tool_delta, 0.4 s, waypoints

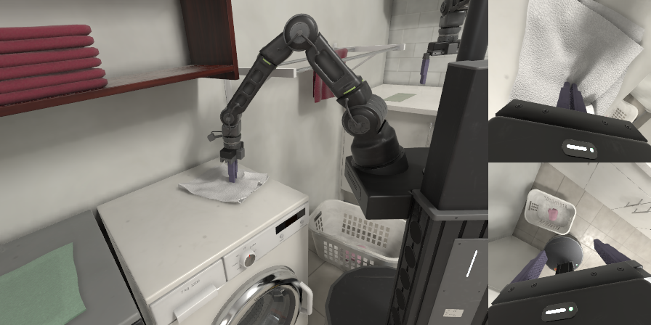R 777 233 1102, 0 100 0, 99 0 -11, 110. L -96 497 906, -10 99 5, 41 -1 91, 5. Camera 1377, -4 43 90, 99 10 0

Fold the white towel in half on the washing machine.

R500500500500500500500 L513509503497503516495
